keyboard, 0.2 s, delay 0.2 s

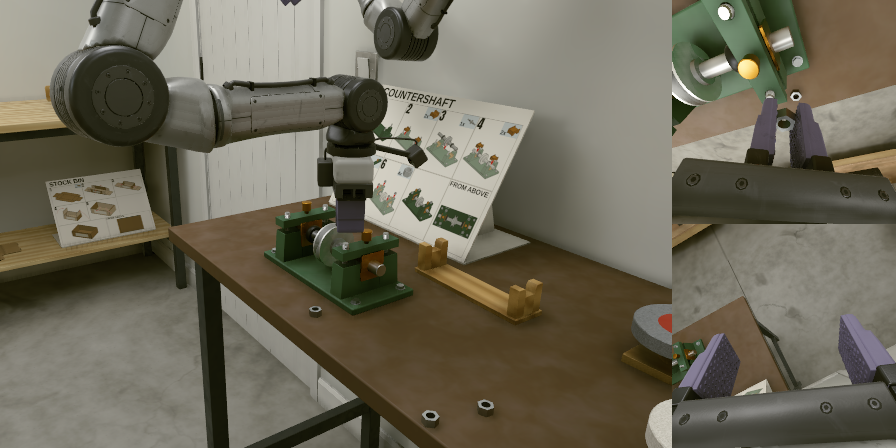R -109 -17 1451, -74 64 -22, -27 1 96, 94. L 25 300 832, 0 100 0, 8 0 -100, 16. Base. Camera 437, 1 34 94, 100 -2 0

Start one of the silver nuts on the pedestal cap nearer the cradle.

L> a2 f9 w3 q3 x16
